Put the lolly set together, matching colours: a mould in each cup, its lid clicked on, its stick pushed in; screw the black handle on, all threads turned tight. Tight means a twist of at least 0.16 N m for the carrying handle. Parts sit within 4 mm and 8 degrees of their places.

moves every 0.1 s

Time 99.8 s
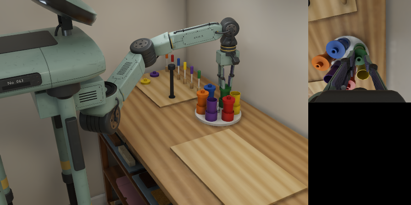C527 R572650597500600500596500527026e484610587

R500487500
R498475502
R492471508
R483476517
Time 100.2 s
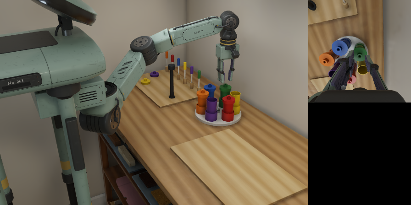C527 R570642598500600500596500527030e484607586

R473486528e479491504
R465495535
R461503538
R460506538
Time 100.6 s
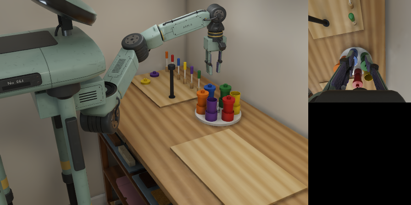C527 R558639611500600500596500527030e474605589

R459508537e469505510
R458508536e469503508
R458507535e470503506
R457508536e471505505
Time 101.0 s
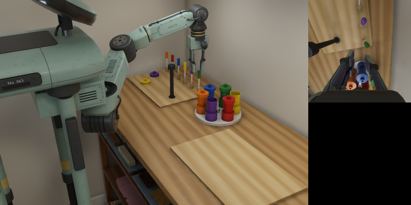C527 R541642627500600500596500527030e461607593

R457508535e473506504
R457508533e475506504
R456508532e475505503
R456508532e477505502
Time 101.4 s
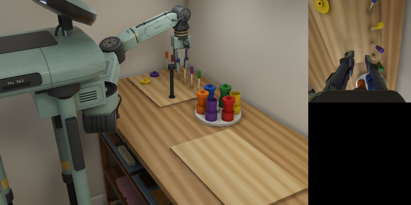C527 R524645642500600500596500527030e450610595

R455508531e478505501
R454508531e479505500
R455507529
R453508529
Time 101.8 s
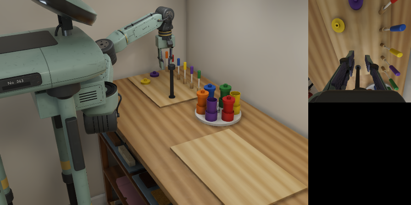C527 R506649655500600500596500527030e442612596

R452509528
R454512527
R460518523e486508500
R465524519e486509500
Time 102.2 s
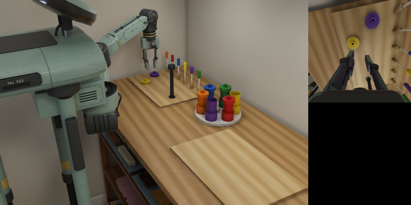C527 R487654667501600500596500527030e435616596

R479524511
R490521506
R499512501
R499507500
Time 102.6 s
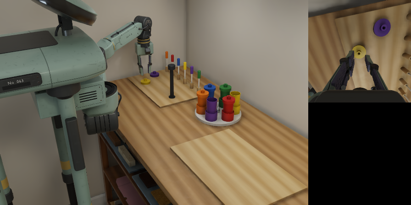C527 R482662670500600500596500527030e432619597

hold
R500501500
hold
hold
R500511500
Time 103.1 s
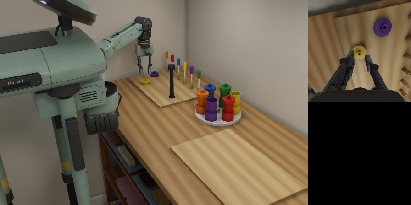C527 R481663670500600500596500527030e432620597

R500522501
R499526501
R500519500
R500510499
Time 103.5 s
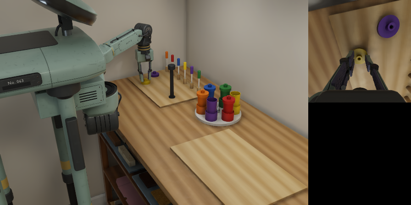C527 R481671670500600500596500527030e430624597

hold
R500501500
R500501500500500500477
hold
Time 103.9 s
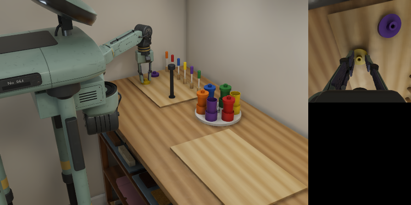C527 R481672670500600500596500527029e430625597

hold
hold
hold
hold
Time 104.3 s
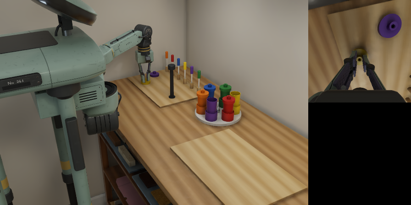C527 R481672670500600500596500527015e429625597

hold
hold
hold
hold
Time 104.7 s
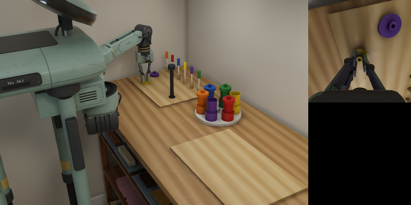C527 R481672670500600500596500527014e429625597

R502487499e503490499
R506475496
R518468489
R530472482
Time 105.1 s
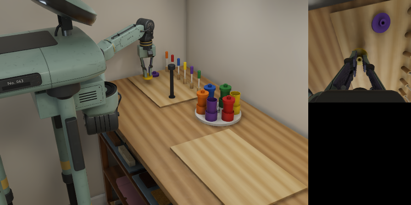C527 R486663667500600500596500527014e431620597

R539478476
R544483471e513488500
R544487469e513489500
R545488469e516491500
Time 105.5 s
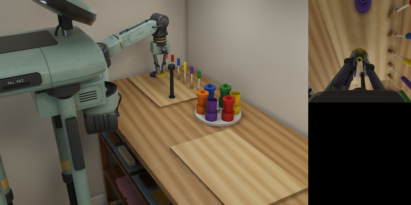C527 R503656655500600501596500527014e436615596

R544490469e518494501
R545490467e519493500
R545489466e521492500
R543490466e523493500
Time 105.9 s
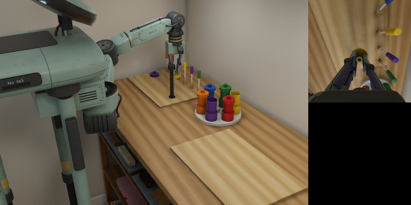C527 R521651640500600501596500527014e444612596

R542490467e524494499
R542489466e526493498
R542489465e527493497
R542489464e529493496
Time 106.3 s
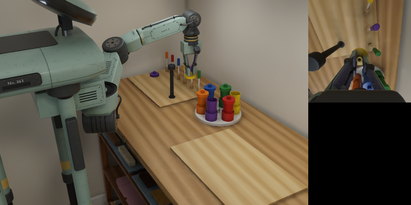C527 R538647625500600500596500527014e455610595

R541490463e530493495
R541489463e533493494
R540490463e532493492
R540490463e533493490
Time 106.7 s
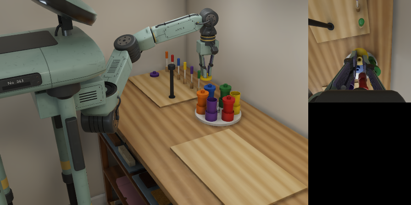C527 R554643609500600500596500527014e468607592

R540489461e534493488
R539489460e535493487
R538490461e535494485
R536491462e534495484
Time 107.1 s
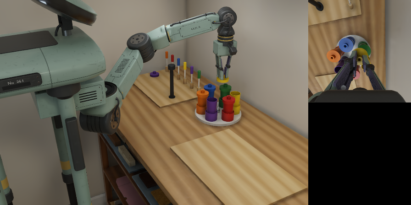C527 R569638593500600500596500527014e482604586

R534495463e532497484
R529502468e526500487
R518509480
R508512492
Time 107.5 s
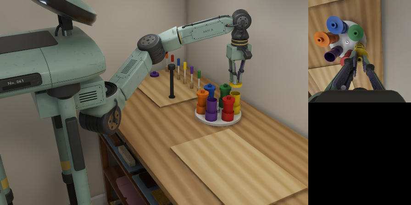C527 R579640581500600501596500527014e492604580

R501510499
R500505500
R500502500
hold
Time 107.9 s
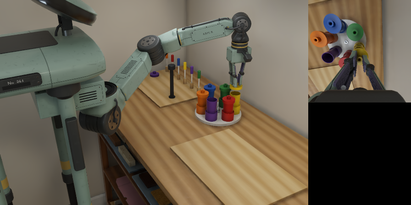C527 R579642581500600500596500527014e492605581

hold
hold
R500509500
R499518499
R499520499
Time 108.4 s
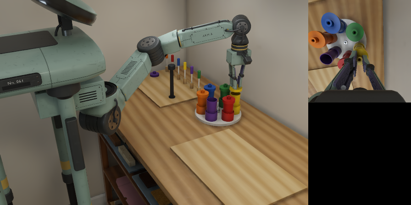C527 R579645581500600500596500527014e492607582

R500514500
R500510500
R500511500
R500515500e498504503
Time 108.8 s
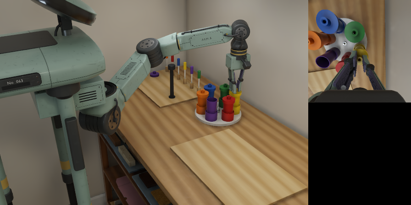C527 R579649581501600502596499527014e491609583

R501519500
R501515500
hold
hold
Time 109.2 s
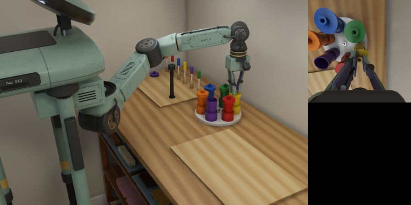C527 R579650581501600501596499527014e491609584

R501502500
R501490500
R501481500
R500477500
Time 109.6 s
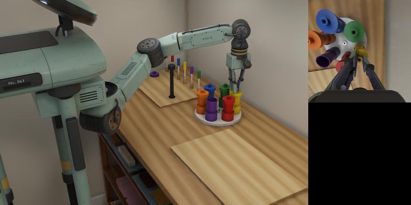C527 R579647581500600500596500527014e491608582

R500484500
R500493500
R500497500
hold
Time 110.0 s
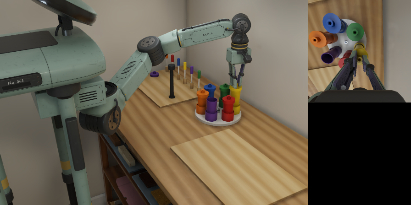C527 R579643581500600500596500527014e492606581

hold
hold
R500511500e498502502
R500521500e496506505
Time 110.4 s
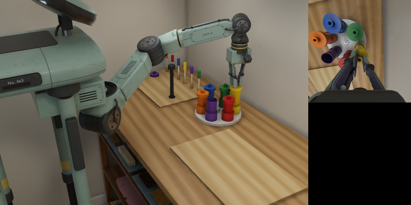C527 R579644581500600500596500527014e492606581

R500521500
R500514500500500500512
R499507500
R500503500
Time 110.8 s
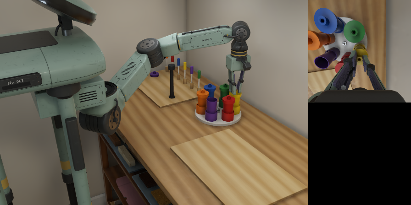C527 R579650581500600500596500527019e491609583

hold
R500499500500500500505
R500487500
R498474502
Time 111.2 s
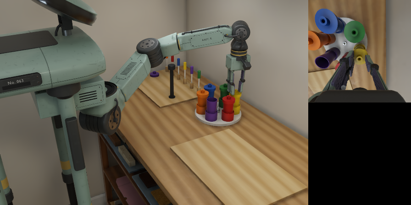C527 R579649581500600500596500527030e491608583

R492470510
R484475520e490488500
R474484532e479492507
R467493539e472497512
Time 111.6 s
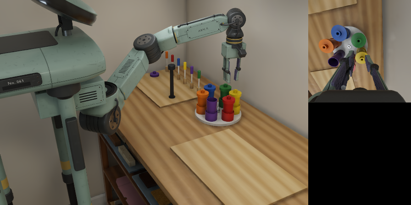C527 R573638588500600500596500527030e487604583

R463500543e469501514
R462504543e468502513
R462505541e469503512
R460505541e469504511
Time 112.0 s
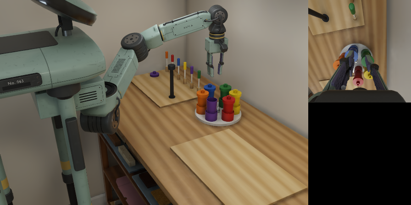C527 R559639606500600500596500527030e474604589

R459505540e470504510
R459505540e470504508
R459504538e472504506
R457505538e472504505
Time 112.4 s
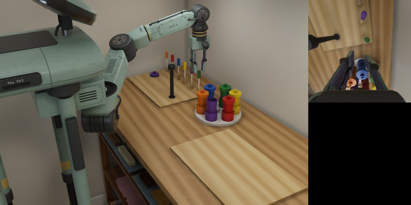C527 R542641624500600500596500527030e461606593

R457505536e474504504
R456505536e475505504
R457505534e476504502
R455506534
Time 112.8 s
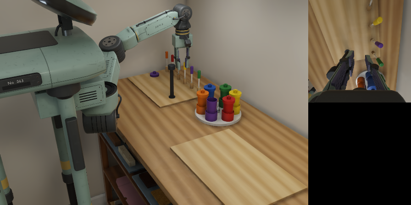C527 R525643639500600500596500527030e450608595

R455509532
R456513530
R458521529e478510501
R464527524
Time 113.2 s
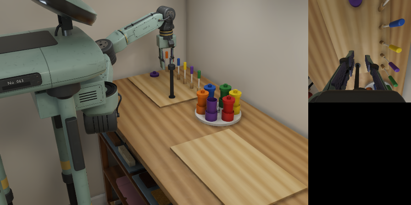C527 R507648652500600500596500527030e441612596

R475530516
R486528508
R496518503
R499506501
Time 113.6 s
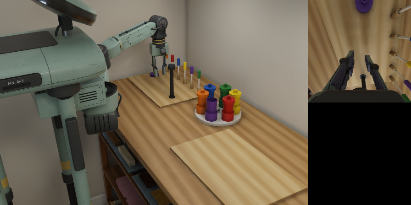C527 R500659657500600500596500527030e436618597

hold
hold
hold
B500505500
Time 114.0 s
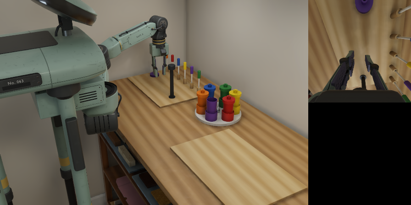C527 R500659657500600500596500527030e436618597

B500513500
B500523500
B500531501
B500536501
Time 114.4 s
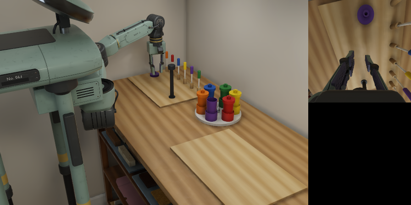C527 R496659666500600500596500527030e432618604

B500537501
B500535500
B500531500
B500523500
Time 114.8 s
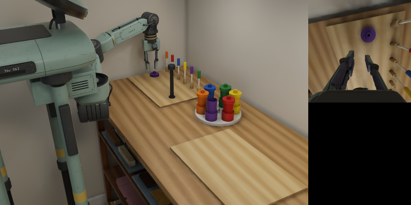C527 R489659679500600500596500527030e426618617

B500513501
hold
hold
hold
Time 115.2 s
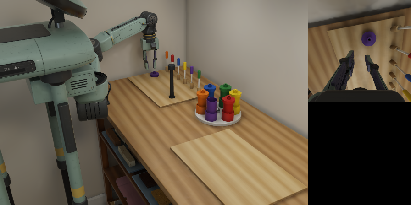C527 R488659681500600500596500527030e424618620

hold
hold
R504500511
R508501522
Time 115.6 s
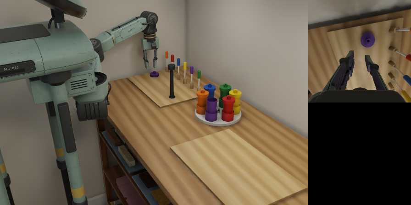C527 R489659684500600500596500527030e426618621

R510504529
R510505529
R507506521
R504508511
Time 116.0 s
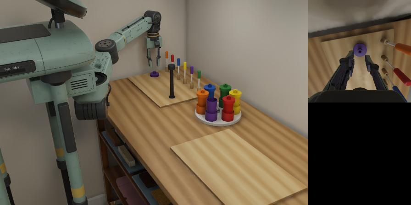C527 R493661693500600500596500527030e442619621

R501507504
R500504501
hold
hold
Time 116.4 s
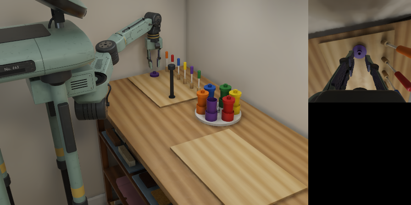C527 R493663694500600500596500527030e442620622

hold
R500512501
R500522502
R499526502
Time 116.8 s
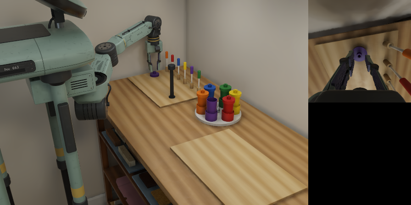C527 R493668694500600500596500527030e441623622

R500519501
R500510500
hold
hold
R500501500500500500476
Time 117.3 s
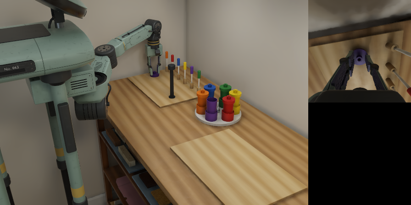C527 R493672694500600500596500527030e440625623

hold
hold
hold
hold
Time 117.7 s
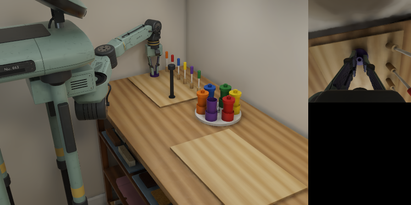C527 R493672694500600500596500527015e440625623

hold
hold
hold
hold
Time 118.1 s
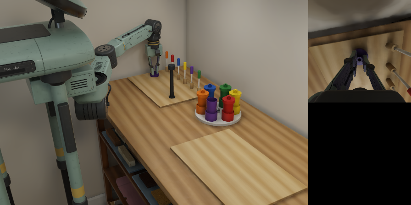C527 R493672694500600500596500527014e440625623

hold
R502487497e502489499
R505474493
R513468481
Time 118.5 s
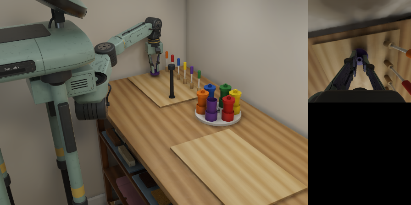C527 R494667693500600500596500527014e440622622

R521472469
R527478460
R530483455e492489497
R531487452e494490497
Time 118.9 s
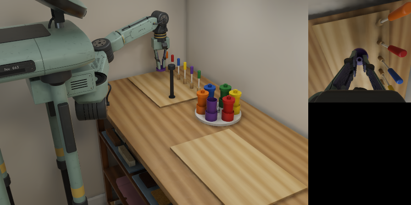C527 R504658678500600501596500527014e436617621

R531489451e498491498
R530490451e501493498
R530490451e504492498
R529489450e507492498
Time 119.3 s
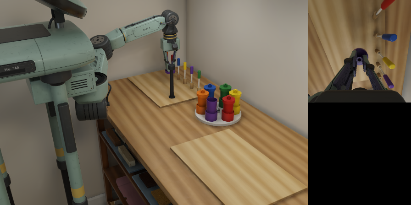C527 R515653658500600501596500527014e435614620

R529489449e510492498
R528490450e513493498
R527489450e514491497
R526489449e517491497
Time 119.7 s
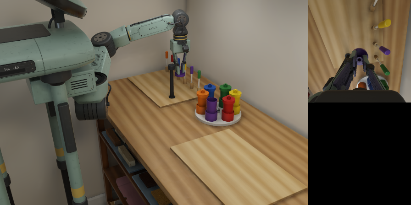C527 R526649636500600501596500527014e440610619

R526489448e518490496
R526490448499501500500e521489495
R525490449e522489494
R525489447e524489493
